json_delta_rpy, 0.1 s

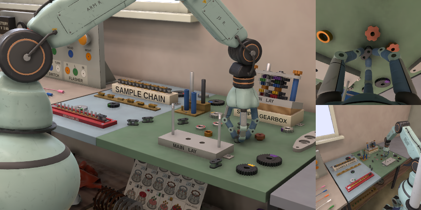R 495 -279 19, 1 0 -100, 9 -100 0, 21, tips 0 -19 147, 15 10 146, -15 9 146. Base. Camera -628 -909 480, 73 62 -28, 64 -77 -1

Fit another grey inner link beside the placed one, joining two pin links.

{"arm": {"position": {"x": 0.0, "y": 0.0, "z": 0.8}, "grip": 0.00, "thumb": {"thumb_x": 0.0, "thumb_y": -1.6, "thumb_z": 0.7}, "index": {"index_x": 3.9, "index_y": 2.0, "index_z": 2.4}, "middle": {"middle_x": -4.1, "middle_y": 2.1, "middle_z": 2.1}}}
